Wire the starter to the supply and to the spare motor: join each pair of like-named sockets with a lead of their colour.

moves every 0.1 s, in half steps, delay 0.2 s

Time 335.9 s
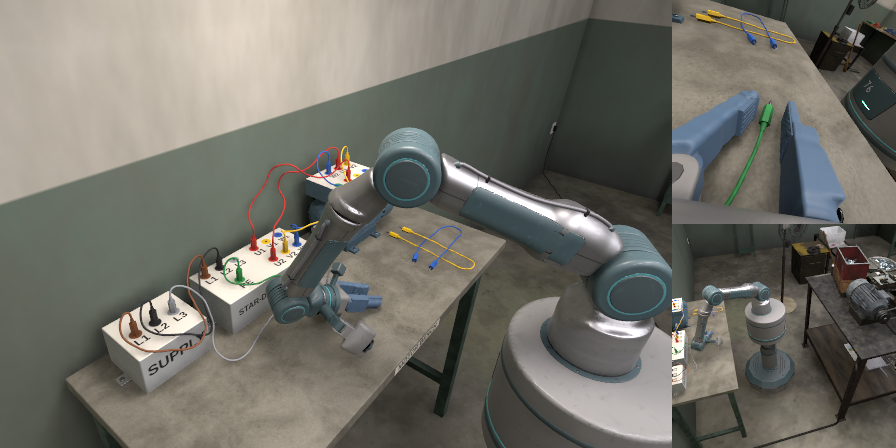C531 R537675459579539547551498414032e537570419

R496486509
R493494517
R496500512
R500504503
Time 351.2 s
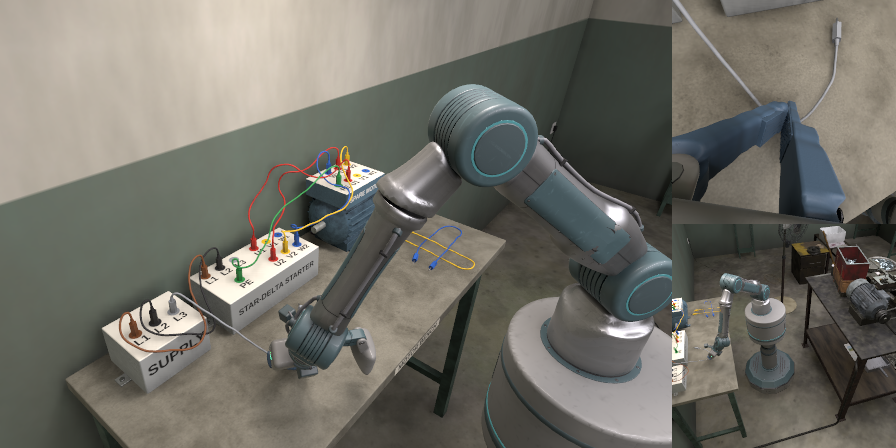C531 R490676413483582555596501528000e552544387

R502448501
R503468500
R503488500
hold
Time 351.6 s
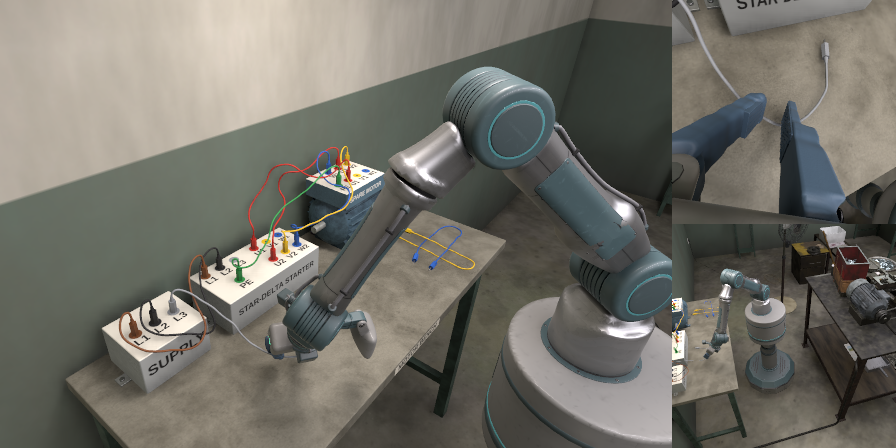C531 R490667414484582555596500528027e557538388

hold
hold
R504478515502500501500
R505462531503498502500
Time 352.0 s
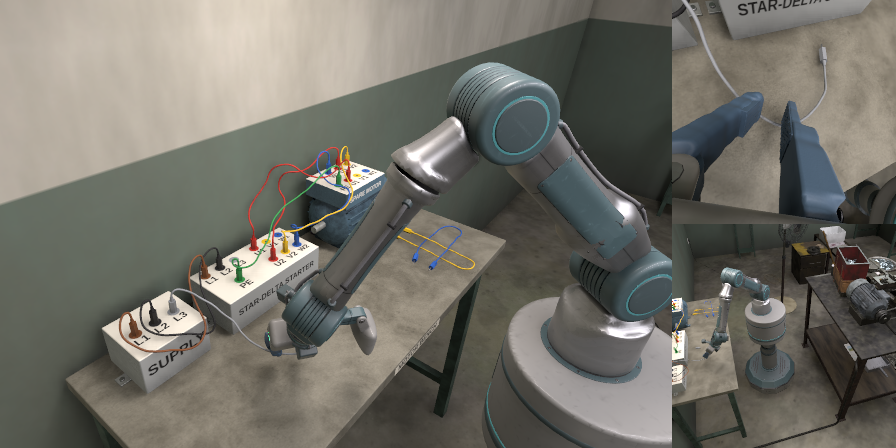C531 R490666414484582555596500528027e557538389

R510462556511494505500
R512474574521490508500
R510486577526488508500
R508492569525486510500
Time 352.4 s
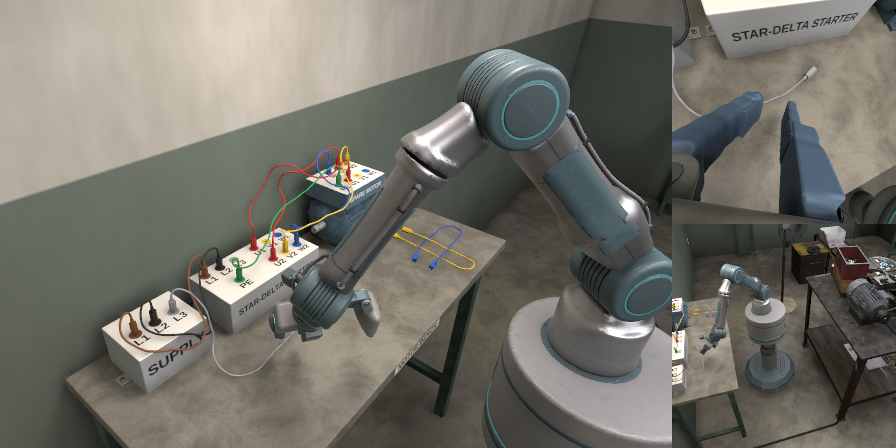C531 R491660423480578559595501531027e560534392

R509498565526486511500
R509502565526486511500
R509508567528486509500
R509516567526486508500
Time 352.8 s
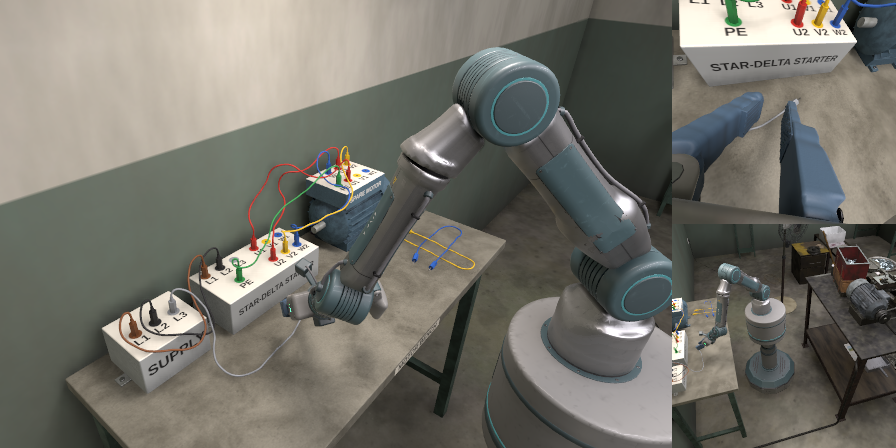C531 R493659438469564570592500540027e560534396

R507528553519490508500
R506538536513494506500
R506532519
R504522508
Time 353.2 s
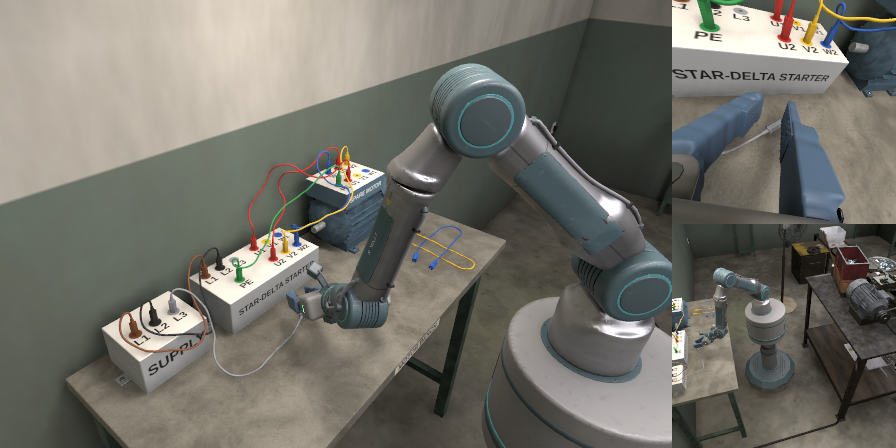C531 R494664450459551576588499548027e553541401

hold
R503500500
hold
hold
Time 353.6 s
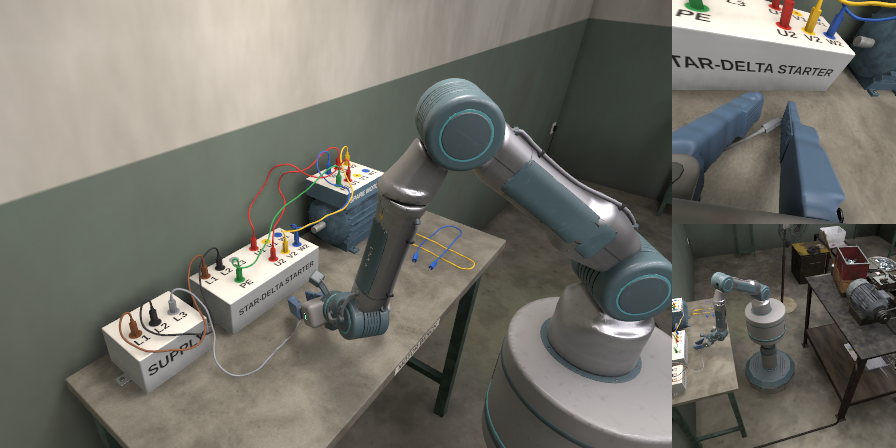C531 R494668452458549576587499549027e549546403

hold
R503472500502502501500
R503450500506510502500
R503442502513526506500
R502454501517542507500
R500474497515552506500
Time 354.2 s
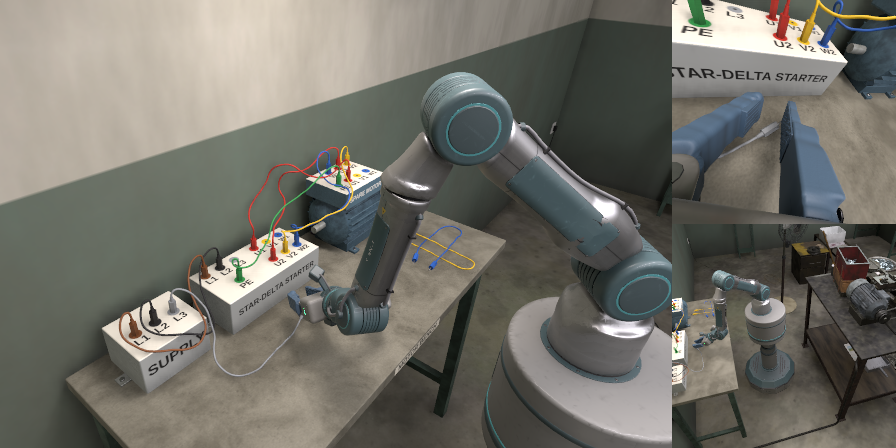C531 R494663452460548578589498546027e551543401

R502492494511556505500
R506512495506558502500
R509526497500556500500
R509536497497544500500
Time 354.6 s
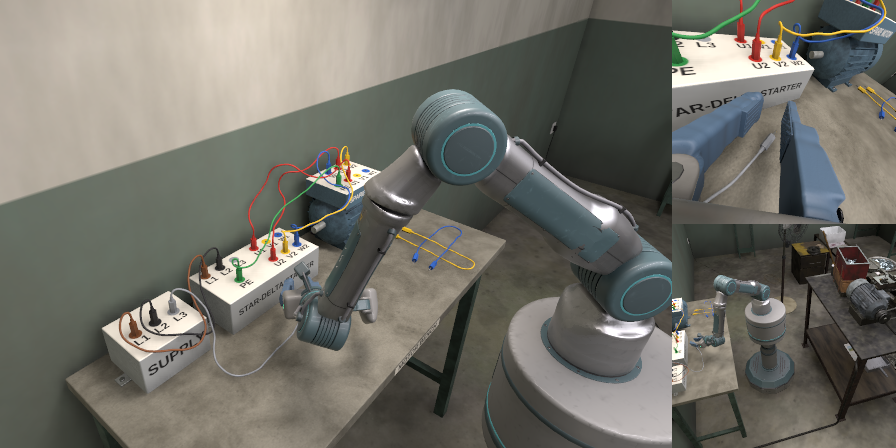C531 R494657452489538592599499512027e546550396

R509538497497530500500
R507532497
R504522501500504500500
R502510501
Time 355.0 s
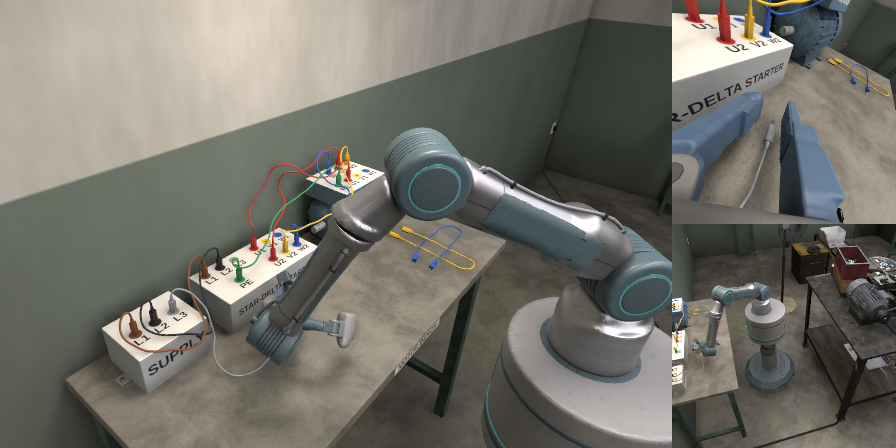C531 R495665451520539590598498478027e538563396

R502502501
hold
hold
hold
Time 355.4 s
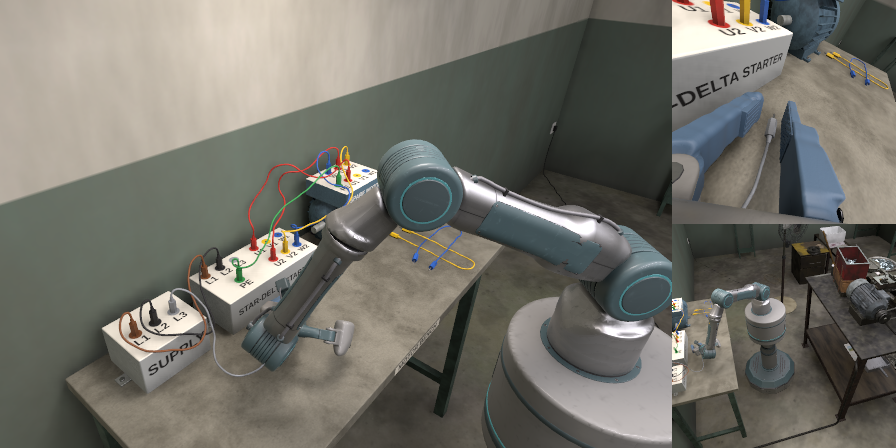C531 R495668451522539590597498477027e537567396

R501512498500498500494
R501526498
R501528498500498500500
R503520500
R504512501
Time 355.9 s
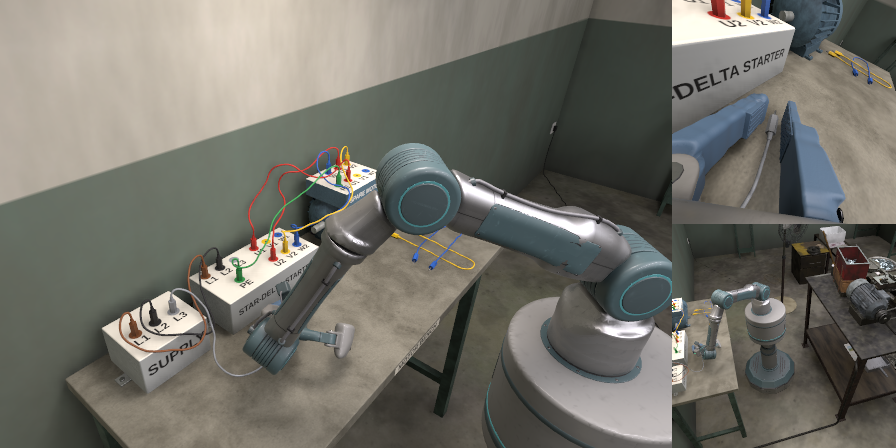C531 R495671451522539590597498477021e536569396

R503508500
hold
hold
hold
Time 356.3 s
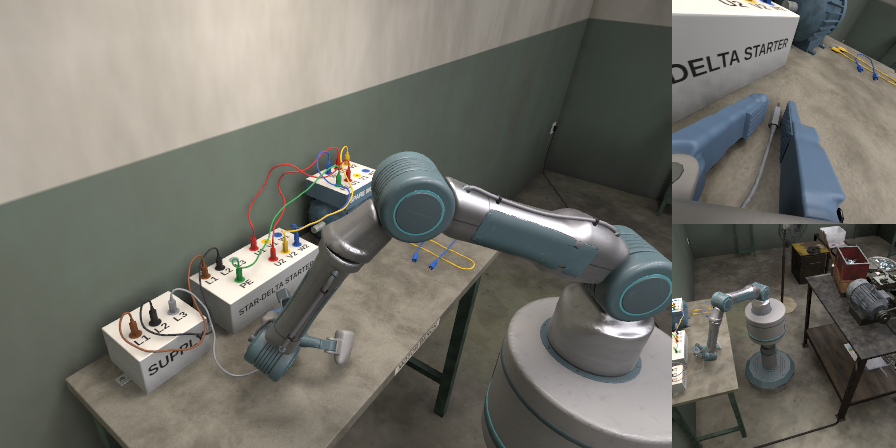C531 R495675451521538590598498478021e535572396

hold
hold
hold
R504500498499500502479
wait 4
